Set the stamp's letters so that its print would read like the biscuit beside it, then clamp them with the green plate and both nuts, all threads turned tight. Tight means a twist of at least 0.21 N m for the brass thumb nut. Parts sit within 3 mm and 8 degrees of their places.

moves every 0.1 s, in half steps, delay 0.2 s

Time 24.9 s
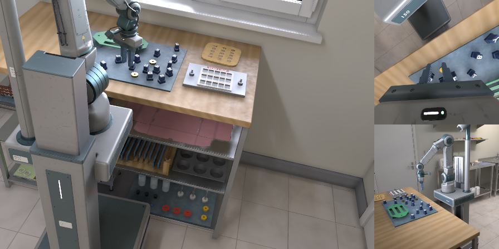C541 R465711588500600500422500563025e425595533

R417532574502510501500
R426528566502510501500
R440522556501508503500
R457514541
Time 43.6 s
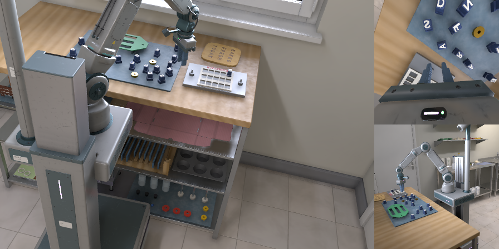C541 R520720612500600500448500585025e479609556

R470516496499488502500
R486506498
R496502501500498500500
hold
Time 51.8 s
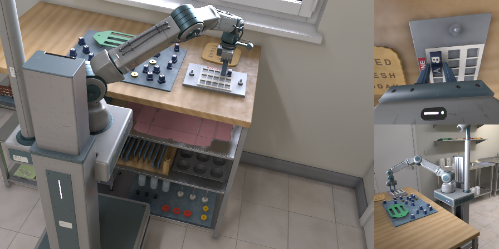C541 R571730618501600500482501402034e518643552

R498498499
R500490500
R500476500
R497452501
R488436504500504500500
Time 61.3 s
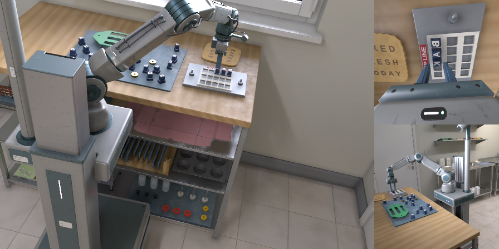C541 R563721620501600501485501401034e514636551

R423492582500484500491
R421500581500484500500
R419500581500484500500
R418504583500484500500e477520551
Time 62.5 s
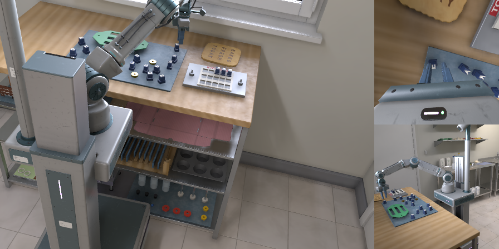C541 R520723664500600499517499401025e498645580

R497502503
hold
hold
hold
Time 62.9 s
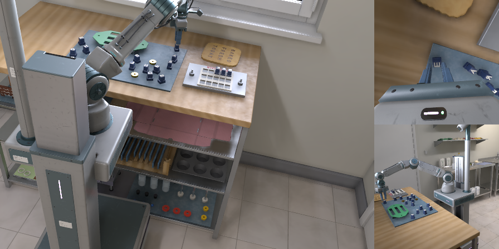C541 R518725666500600500518500402025e497646583

R500508500
R500518500
R498528499500502500500
R498530499
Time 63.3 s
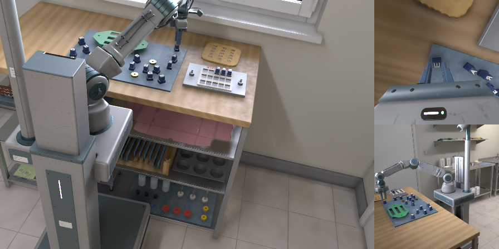C541 R518726666500600500518500402025e497647583

R499528497500502500500
R501522498
R500512500
hold
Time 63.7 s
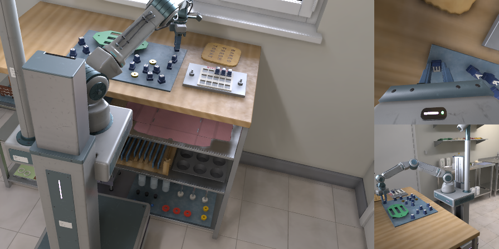C541 R518732666500600500517500401025e498649583

hold
R500500500500500500475
hold
hold
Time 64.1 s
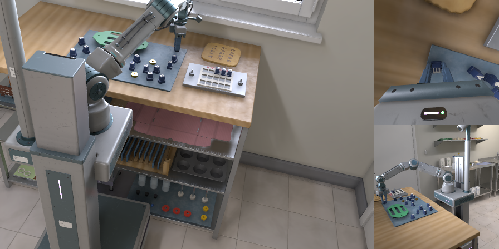C541 R518732666500600500517500401021e498649584

hold
R500494500
R500484500
R500466500500502500500
R500446500
R500442500500512500500
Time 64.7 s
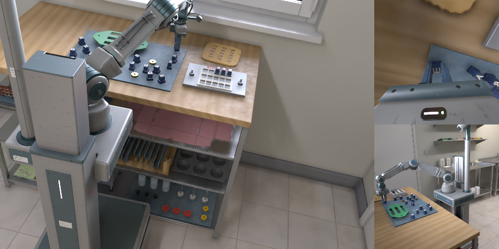C541 R518732666500600500517500401020e498649583

R501454498500526500500
R501474498499528502500
hold
hold
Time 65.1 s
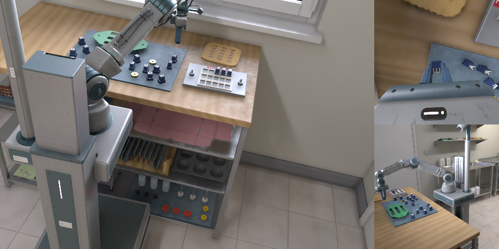C541 R518722666500600500511500401020e496644582

hold
R504490495500516500500
R507482492502534501500
R511478487502542501500
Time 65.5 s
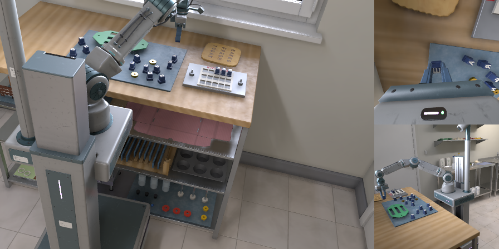C541 R518720665499600500501500400020e495644582

R514482483502540501500
R516488482499540502500
R517492480499542502500
R516498482499542502500
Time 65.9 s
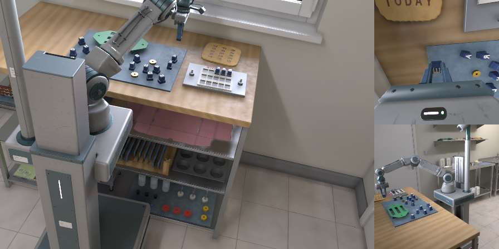C541 R520716663499600501476501403020e495640580

R517498480500540500500
R517498480501540503500e510488482
R518500478501540503500
R518500478499540502500
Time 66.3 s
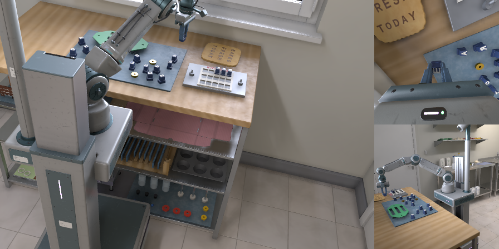C541 R523715660498600501452500412020e495638578

R517500480499540502500
R517498480499542502500
R518500478499542502500
R518500478499540502500
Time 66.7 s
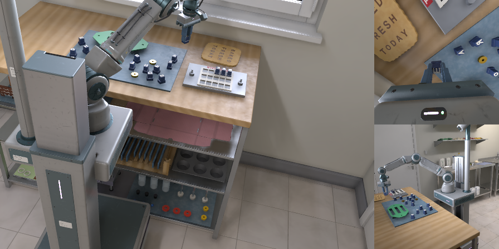C541 R527715655497600502427500432020e497635575

R517500480501540503500
R518500478501540503500
R517500480499542502500
R517500480499542502500
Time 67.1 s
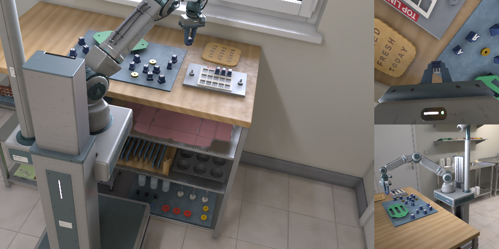C541 R530715652497600503412499452020e497633572

R517498480499540502500
R518498478499540502500
R518500478499540502500
R517502480499540504500
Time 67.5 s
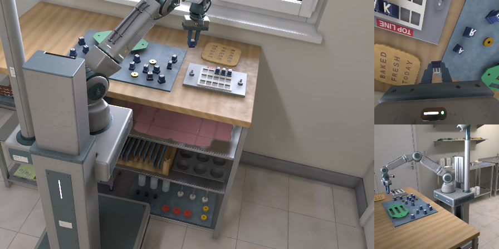C541 R534715647496600504401497484020e497631570

R517500480499542504500
R518498478499542502500
R518498478499540502500
R518500478499540504500
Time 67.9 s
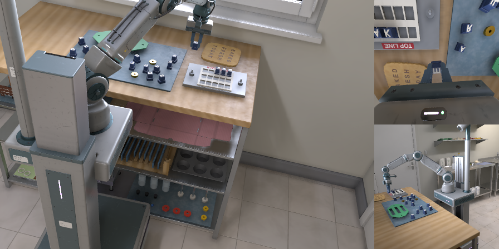C541 R538715643495600505401495513020e497630568

R517502480499540504500
R517502480499540504500
R517500480499540502500
R517502480499542502500
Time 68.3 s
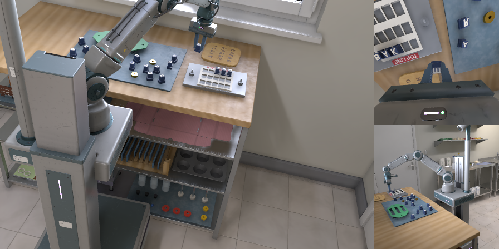C541 R541715639495600506407493537020e497628567

R517502480499542504500e506498489
R517502480499540504500
R518504478499540504500
R517504480499540504500
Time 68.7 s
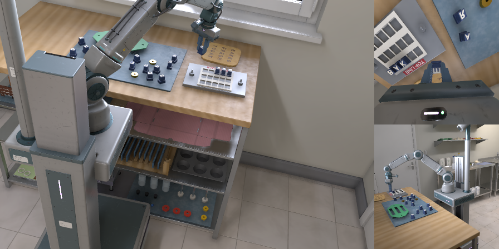C541 R545716635495600507425491565020e497627566

R517504480499540504500
R519504479499540504500
R518504478499540504500
R517504480499542504500
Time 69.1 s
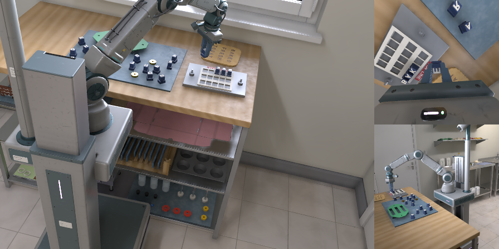C541 R549717630494600508446490584020e498627564

R514504482499542504500
R517506480499540504500
R517506480498540506500
R518508478498540506500
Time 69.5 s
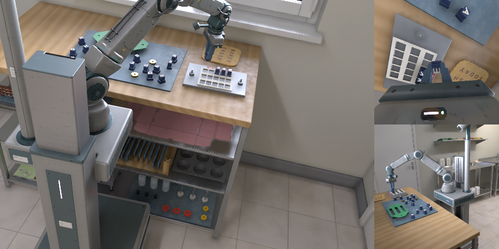C541 R552718626493599509473490596020e498627564

R514506482497540503500
R514506483497534503500
R511504487499528504500
R510504489499520502500
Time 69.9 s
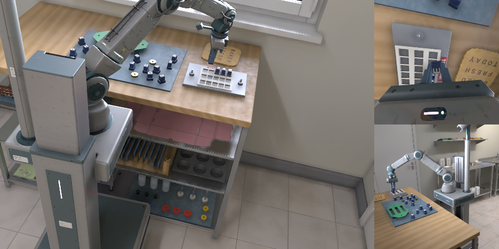C541 R555719623492599510498490599020e498627563

R504500493500514500500
R501500498
hold
hold
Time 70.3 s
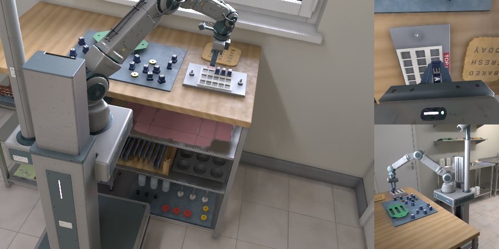C541 R557720620493599510517491598020e499627563

hold
R500504500
R500512500
R500524500
R500530500
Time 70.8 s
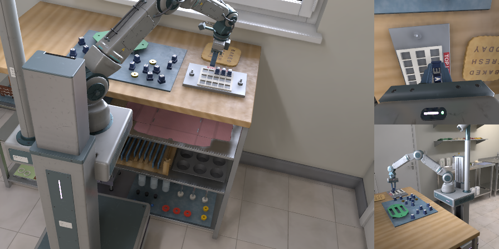C541 R557720620493599510518491598020e499627563

R500530500
R498526499499500502500
R498520499
R500516500
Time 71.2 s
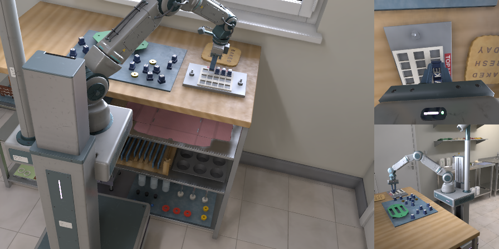C541 R557725620493599510518492598020e500629564

R501508498
R503504497
R501502496496500494500
R500506500489500488500
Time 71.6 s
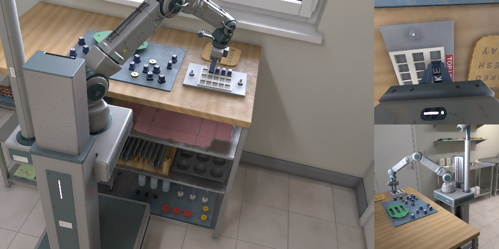C541 R557729620492599510518492598020e501631565

R499508502485500487500
R499510502487500489500
R499506502
hold
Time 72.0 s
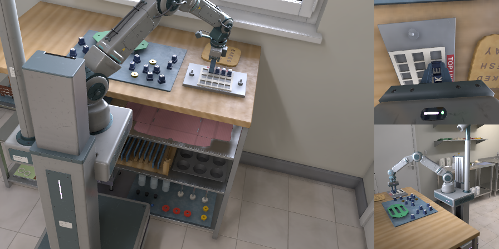C541 R557730620498600504517497598020e498631568

hold
hold
hold
R500502500500500500514
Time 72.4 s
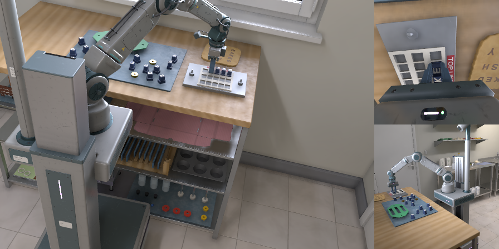C541 R557730620500600501517499598020e497631570

hold
hold
hold
R498494499
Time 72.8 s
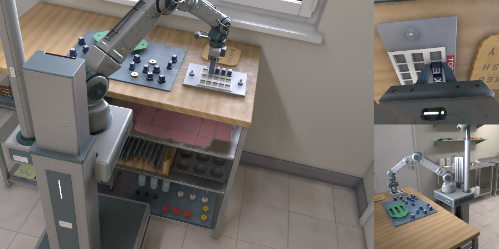C541 R557731620500600501518499598034e497631570

R500486500
R500470500500502500500
R500452500500506500500
R485440495500514500500
R461442489500526500500
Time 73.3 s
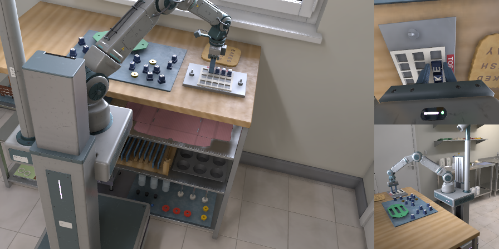C541 R557729620500600501518499598034e496630569

R437456481500534500500
R421478476500536500500
R412494473500538500491e444448478
R410500473497538501500
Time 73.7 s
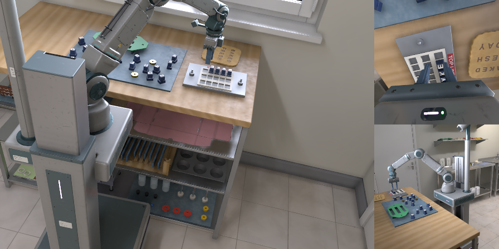C541 R553718619500600501530499595034e489622566

R410500473499538502500
R410500473500538500500
R411500471500538500500
R410500473499538502500
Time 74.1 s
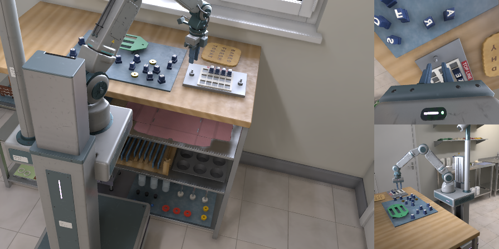C541 R533717613500600501557499582025e477612562

R410504473499538502500
R412510473500538500500
R413516471498538499500
R416524475497538501500
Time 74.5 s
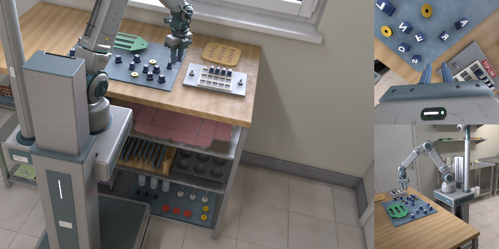C541 R514717607500600501577499564025e465605557

R425528478499534502500
R439528482500530500500
R454522485500522500500
R470516490500514500500
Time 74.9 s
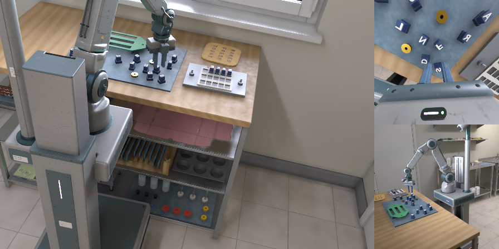C541 R497721602500600500591500542025e457601553

R485508495500508500500
R494504498
hold
hold
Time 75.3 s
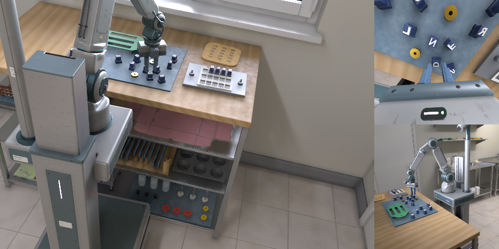C541 R490725600501600500595499531025e454601553

hold
R500500500500502500500
R500502500500506500500
R500502500499508502500
R500502500499510502500
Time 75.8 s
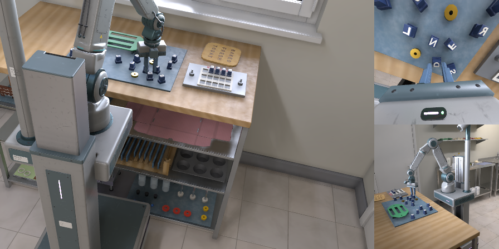C541 R490725600500600500595500530025e454601553

R500504500500510500500
R500504500500512500500
R500508500500510500500
R500512500500508500500
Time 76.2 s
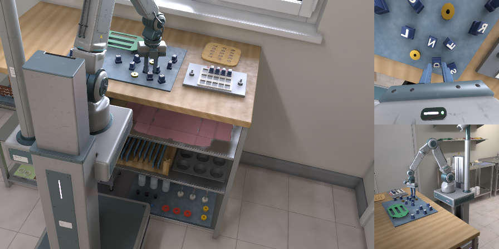C541 R490726600500600500597500523025e454601554

R500522500
R500526500
R500526500
R500522500
